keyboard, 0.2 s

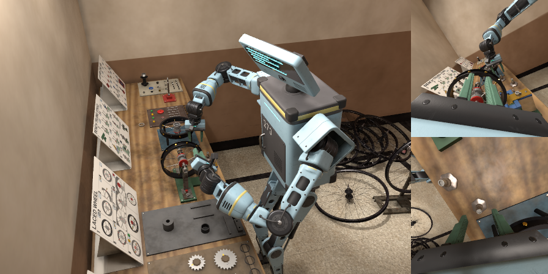R -69 1095 1529, 1 100 0, -100 1 -4, 55. L -44 917 1178, -26 0 97, 72 66 19, 25. Base. Camera 1166, -1 58 82, 100 1 0

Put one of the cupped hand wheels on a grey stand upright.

L> d6 f4 w1 i3 l13 z40
